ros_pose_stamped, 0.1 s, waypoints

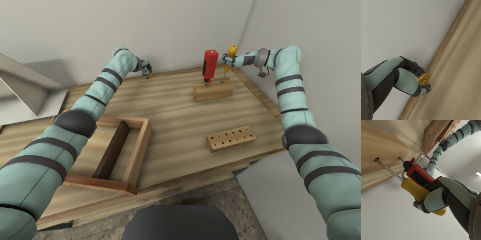R 711 -196 200, 85 50 -16, -50 86 0, 0, tips 13 33 103, 17 47 105, 4 41 103. L 774 172 71, 22 -4 -98, -96 19 -22, 21, tips 13 -23 104, 20 -56 105, 6 -56 105. Base. Head 0 42. Camera 176 -1 464, 60 0 -80, 0 -100 0
right_pose: {position: {x: 0.7106, y: -0.1964, z: 0.1996}, orientation: {x: -0.199, y: 0.734, z: 0.169, w: 0.627}}
right_gripper: {position: 0.0000}
right_thumb: {thumb_x: 0.0126, thumb_y: 0.0335, thumb_z: 0.1031}
right_index: {index_x: 0.0173, index_y: 0.0467, index_z: 0.1048}
right_middle: {middle_x: 0.0038, middle_y: 0.0411, middle_z: 0.1028}
left_pose: {position: {x: 0.7737, y: 0.1720, z: 0.0713}, orientation: {x: -0.629, y: 0.769, z: -0.085, w: 0.071}}
left_gripper: {position: 0.0211}
left_thumb: {thumb_x: 0.0132, thumb_y: -0.0225, thumb_z: 0.1041}
left_index: {index_x: 0.0202, index_y: -0.0562, index_z: 0.1053}
left_middle: {middle_x: 0.0059, middle_y: -0.0563, middle_z: 0.1047}
base: {forward: 0.0000, left: 0.0000, turn_left: 0.000}
head: {pan: -0.001, tilt: 0.732}

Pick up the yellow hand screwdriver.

right_pose: {position: {x: 0.7101, y: -0.1968, z: 0.2249}, orientation: {x: -0.201, y: 0.736, z: 0.167, w: 0.625}}
right_thumb: {thumb_x: 0.0149, thumb_y: 0.0486, thumb_z: 0.0974}
right_index: {index_x: 0.0168, index_y: 0.0350, index_z: 0.1005}
right_middle: {middle_x: 0.0039, middle_y: 0.0406, middle_z: 0.1025}
left_pose: {position: {x: 0.7544, y: 0.1738, z: 0.0926}, orientation: {x: -0.626, y: 0.772, z: -0.084, w: 0.071}}
left_gripper: {position: 0.0064}
left_thumb: {thumb_x: 0.0140, thumb_y: -0.0390, thumb_z: 0.0989}
left_index: {index_x: 0.0190, index_y: -0.0475, index_z: 0.1030}
left_middle: {middle_x: 0.0052, middle_y: -0.0472, middle_z: 0.1013}
base: {forward: 0.0003, left: 0.0000, turn_left: -0.001}
head: {pan: 0.002, tilt: 0.732}
